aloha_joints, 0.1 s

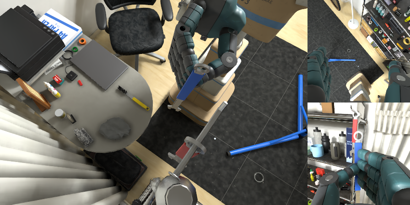R joints 82 1 85 0 -77 100, 747 34 989, 96 26 -8, 27 -96 7, 0, tips 0 -12 179, 43 7 183, 14 7 183, -14 7 183, -43 7 183. L joints 28 127 87 -72 102 -36, 368 603 887, 29 30 -91, 80 -60 6, 156, tips 0 97 180, 43 -93 183, 14 -93 183, -14 -93 183, -43 -93 183. Torso joints 735. Camera 948 82 1350, -28 -19 -94, -60 80 2
[0.491, 2.208, 1.527, -1.261, 1.779, -0.636, 1.00, 0.000, 0.097, 0.180, 0.043, -0.093, 0.183, 0.014, -0.093, 0.183, -0.014, -0.093, 0.183, -0.043, -0.093, 0.183, 1.431, 0.023, 1.487, 0.001, -1.349, 1.752, 0.00, 0.000, -0.012, 0.179, 0.043, 0.007, 0.183, 0.014, 0.007, 0.183, -0.014, 0.007, 0.183, -0.043, 0.007, 0.183, 0.735]

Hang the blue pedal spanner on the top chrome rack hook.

[0.488, 2.210, 1.526, -1.258, 1.778, -0.637, 1.00, 0.000, 0.097, 0.180, 0.043, -0.093, 0.183, 0.014, -0.093, 0.183, -0.014, -0.093, 0.183, -0.043, -0.093, 0.183, 1.546, 0.023, 1.313, -0.014, -1.232, 1.853, 0.00, 0.000, 0.022, 0.156, 0.043, -0.010, 0.175, 0.014, -0.010, 0.175, -0.014, -0.010, 0.175, -0.043, -0.010, 0.175, 0.735]
